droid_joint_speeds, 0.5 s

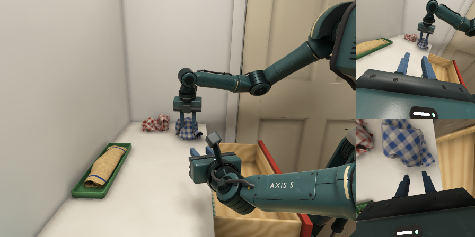R joints 46 22 -35 69 29 -104 110, 549 -281 861, -1 -20 -98, -100 1 1, 33. L joints 54 49 -93 88 19 34 39, 487 85 918, 34 -94 -8, -94 -35 0, 32. Torso joints 447. Base. Camera 481 665 1208, 11 -94 -32, -99 -11 0

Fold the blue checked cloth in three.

[-0.11, 0.01, 0.14, -0.09, 0.15, 0.22, -0.11, 0.70, 0.00, 0.00, 0.00, 0.00, 0.00, 0.00, 0.00, 0.71, 0.000, 0.000, 0.000, 0.000]
